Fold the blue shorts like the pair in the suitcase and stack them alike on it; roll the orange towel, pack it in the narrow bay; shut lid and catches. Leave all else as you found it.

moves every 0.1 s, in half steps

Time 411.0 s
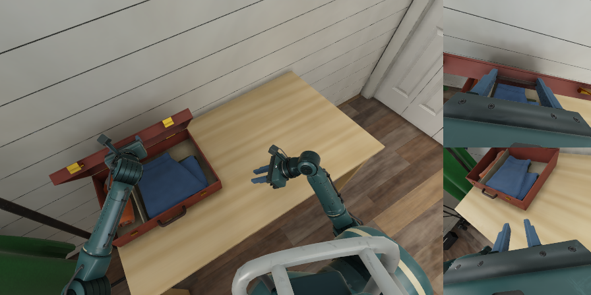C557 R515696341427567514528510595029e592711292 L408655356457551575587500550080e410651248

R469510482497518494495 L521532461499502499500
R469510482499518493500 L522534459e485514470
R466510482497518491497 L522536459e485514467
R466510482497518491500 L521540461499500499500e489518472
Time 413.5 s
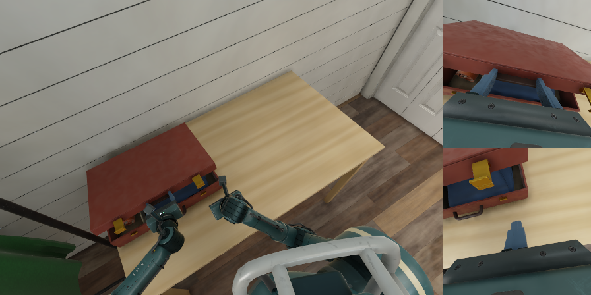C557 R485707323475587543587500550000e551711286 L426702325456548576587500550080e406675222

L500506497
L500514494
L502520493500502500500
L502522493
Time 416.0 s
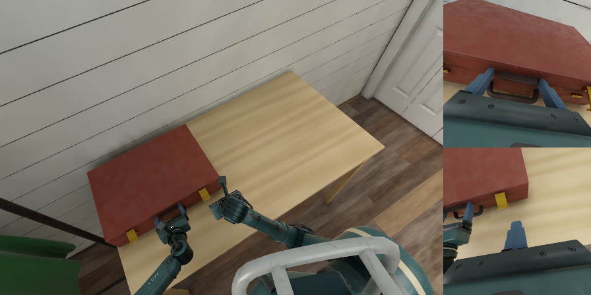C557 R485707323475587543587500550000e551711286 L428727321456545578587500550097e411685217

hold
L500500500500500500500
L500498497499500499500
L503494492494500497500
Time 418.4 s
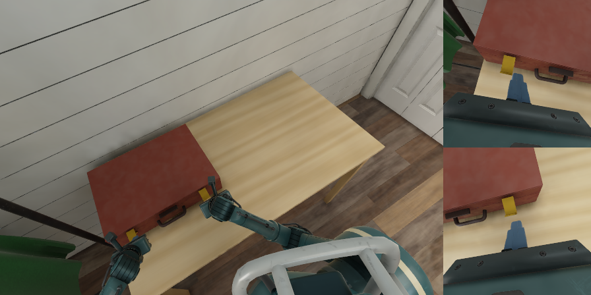C557 R475714327475587543587500550000e547710286 L406714291471581551587500549000e400657192

R481512507 L476516492492500497500
R483512505 L479516493490500496500
R487510504 L483514494492500494500
R490506504 L487512496493500496500
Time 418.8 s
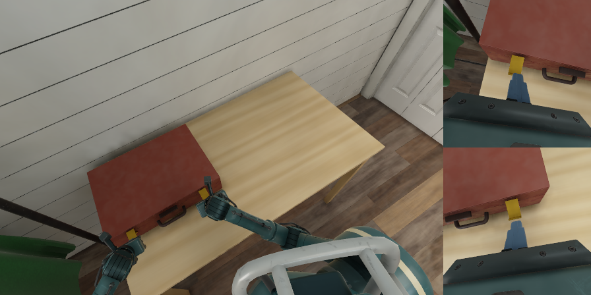C557 R471716328475587543587500549000e546709287 L401717290474585546587500549000e400657192

R494504503 L493506496494500497500
L497502497
hold
hold
hold
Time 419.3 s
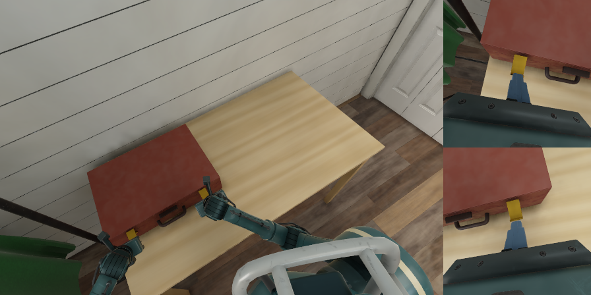C557 R471717329475587543587500550000e546709287 L400718289475586544587500549000e400657193

hold
L497502500
hold
R500502500
hold
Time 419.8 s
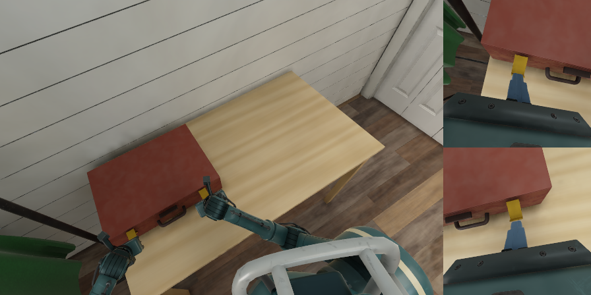C557 R471717329475587543587500550000e546709287 L400718289475586544587500549000e400657193

hold
R497510508 L501506501
R493520515 L504514501
R491522514501500501500 L503520503501500501500
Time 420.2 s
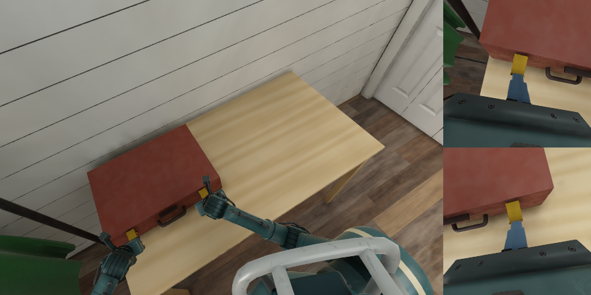C557 R470720331475587543587500550000e546709287 L400720290475586544587500549000e400658193

R496520507504500501500 L499520504503500503500
R499520501506500503500 L499518501504500501500
R501518499506500503500 L500518500504500501500e500500497
R499520499506500503500 L500522500506500503500
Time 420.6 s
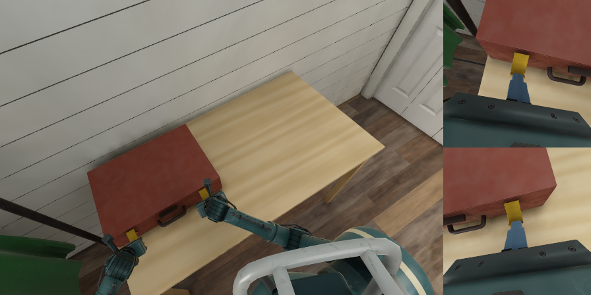C557 R470723331474584547587500549000e548710286 L400724290474585546587500549000e400659193

R499524501504500501500 L500524500
R497522503503500503500 L499520501504500501500
R499520504504500504500 L499520504506500503500
R497520506506500503500 L497520506
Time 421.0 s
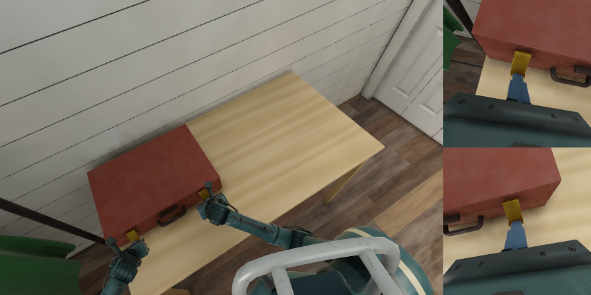C557 R469728331472582549587500549000e551711284 L400728290472582550587500550000e400660193

R497520506504500501500 L496522507503500503500
R494520508504500501500 L494520508504500504500
R494518508506498503500 L496518510506500503500
R496516510506498503500 L496514510506500503500
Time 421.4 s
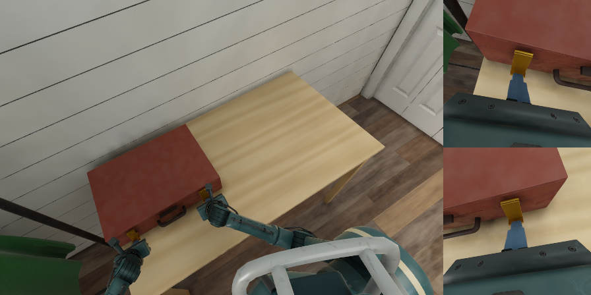C557 R468732333470580552587500550000e552712284 L399732292470580552587500550000e401663194

R496514510503500503500 L494514508504500501500
R494510508 L494510508
R496508507501500501500 L494510508
R496508507 L496508507
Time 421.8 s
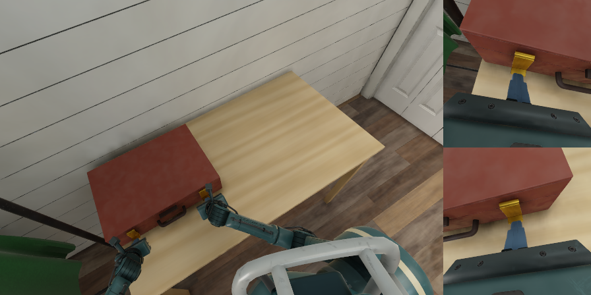C557 R467734335469579553587500550000e553712284 L398735294470579553587500549000e401665195

R497508506 L497508506
R497506506 L499508504
R496508507 L497510506500500500500
R496508507 L497510506
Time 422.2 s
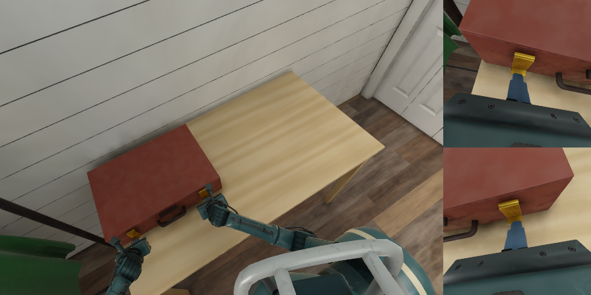C557 R467735335469579554587500550000e553712284 L397735294469578554587500550000e401665196

R496510507 L497510506
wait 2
R494512508 L496512507
L496514510
R493516510 L496516510
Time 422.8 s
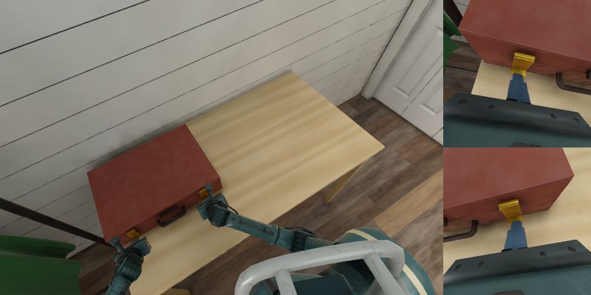C557 R467735335469578554587500550000e553712284 L397735295469578554587500550000e401666196

R493518513 L496516510
R493518513 L496518510
R491520514
L496518510
